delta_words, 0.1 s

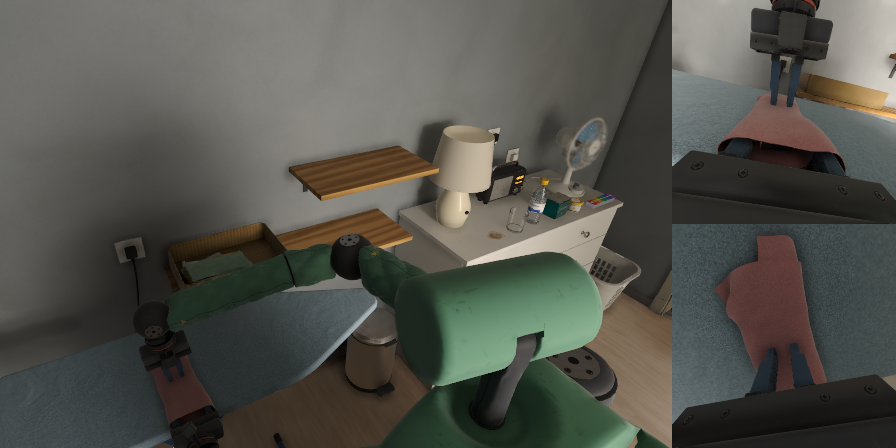R -384 955 755, 8 100 5, 86 -10 50, 19. L -336 977 687, -50 -1 87, 87 0 50, 62. Base. Camera 975, 2 53 85, 100 -4 0

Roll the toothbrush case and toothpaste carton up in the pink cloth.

R down 2 tipaway 0 close 1 L right 1 down 1 near 2 B500500500
